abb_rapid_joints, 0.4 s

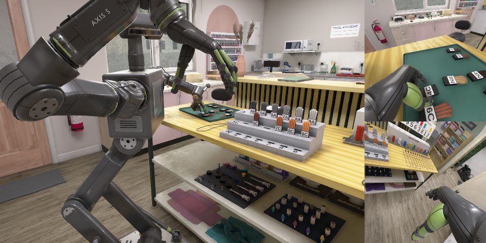R joints 54 109 -7 113 111 -93 20, 288 -423 351, 0 0 -100, 100 0 0, 96, tips 15 -12 123, 21 106 124, 4 106 125, -13 107 122, -28 104 102. L joints 72 106 -95 111 39 -80 159, 272 679 34, 43 32 -84, 61 -79 1, 25, tips 15 -19 124, 15 -75 125, 6 -44 74, -10 -40 66, -21 -39 59. Torso joints 389. Base. Camera 297 -912 421, -10 95 -28, 99 10 -2
T_ROB_R: MoveAbsJ [53.7,108.6,-6.6,113.3,110.7,-92.6,20.0], vmax, fine, tool0;
T_ROB_R: g_MoveTo 96.0;
T_ROB_R: Set_thumb [14.9,-12.0,123.1];
T_ROB_R: Set_index [21.1,105.6,124.2];
T_ROB_R: Set_middle [3.9,106.3,125.3];
T_ROB_R: Set_ring [-12.5,106.7,121.6];
T_ROB_R: Set_little [-28.2,104.4,102.2];
T_ROB_L: MoveAbsJ [71.9,106.3,-95.2,110.8,38.7,-79.6,158.8], vmax, fine, tool0;
T_ROB_L: g_MoveTo 24.8;
T_ROB_L: Set_thumb [15.0,-19.3,124.4];
T_ROB_L: Set_index [15.3,-74.7,125.5];
T_ROB_L: Set_middle [6.0,-43.5,73.9];
T_ROB_L: Set_ring [-9.7,-40.3,66.1];
T_ROB_L: Set_little [-21.2,-39.3,59.3];
Set_torso [388.5];
Set_base [0.0,0.0,0.0];

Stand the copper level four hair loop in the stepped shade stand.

T_ROB_R: MoveAbsJ [53.6,108.7,-6.5,113.3,110.8,-92.6,20.0], vmax, fine, tool0;
T_ROB_L: MoveAbsJ [70.9,105.2,-96.9,109.8,37.6,-77.9,160.5], vmax, fine, tool0;
T_ROB_L: g_MoveTo 18.2;
T_ROB_L: Set_thumb [15.0,-24.3,124.4];
T_ROB_L: Set_index [15.3,-69.7,125.5];
T_ROB_L: Set_middle [5.9,-43.8,73.4];
T_ROB_L: Set_ring [-9.7,-40.5,65.6];
T_ROB_L: Set_little [-20.8,-39.5,58.9];
